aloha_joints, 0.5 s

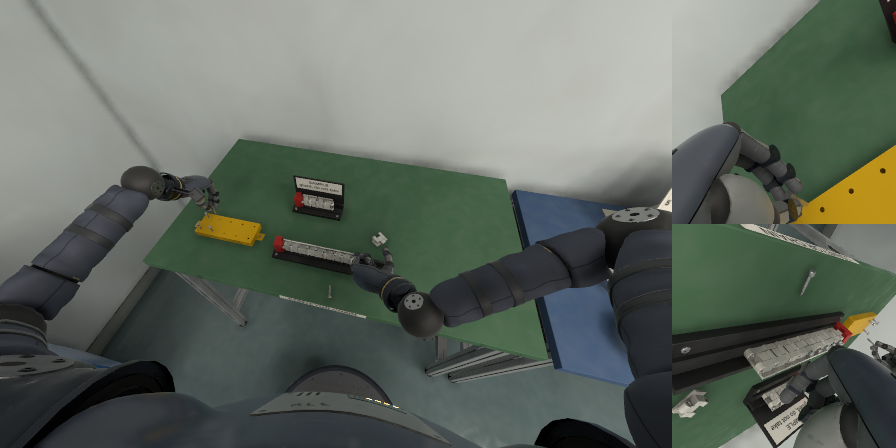R joints 76 31 -127 130 -14 -69 -3, 435 -49 111, 96 -6 -27, -9 84 -53, 29, tips 15 17 124, 15 77 126, 7 44 74, -10 41 66, -21 39 59. L joints 17 56 -17 92 53 -56 4, 557 435 90, 2 4 -100, -99 12 -2, 0, tips 15 -40 125, 24 -57 126, 7 -53 125, -10 -41 61, -21 -40 55. Torso joints 769. Base. Head 7 54. Camera 123 8 651, 59 7 -81, 12 -99 0
[0.294, 0.980, -0.293, 1.601, 0.918, -0.975, 0.073, 0.00, 0.015, -0.040, 0.125, 0.024, -0.057, 0.126, 0.007, -0.053, 0.125, -0.010, -0.041, 0.061, -0.021, -0.040, 0.055, 1.322, 0.545, -2.219, 2.261, -0.238, -1.197, -0.060, 0.30, 0.015, 0.017, 0.124, 0.015, 0.077, 0.126, 0.007, 0.044, 0.074, -0.010, 0.041, 0.066, -0.021, 0.039, 0.059, 0.769, 0.000, 0.000, 0.000, 0.115, 0.936]

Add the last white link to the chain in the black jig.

[0.294, 0.980, -0.293, 1.601, 0.918, -0.974, 0.072, 0.00, 0.015, -0.045, 0.123, 0.023, -0.053, 0.125, 0.007, -0.051, 0.124, -0.010, -0.042, 0.061, -0.021, -0.040, 0.055, 1.300, 0.235, -2.198, 2.120, 0.070, -1.683, -0.417, 0.30, 0.015, 0.016, 0.125, 0.015, 0.077, 0.126, 0.007, 0.044, 0.075, -0.010, 0.041, 0.066, -0.021, 0.039, 0.060, 0.769, 0.000, 0.000, 0.000, 0.115, 0.936]
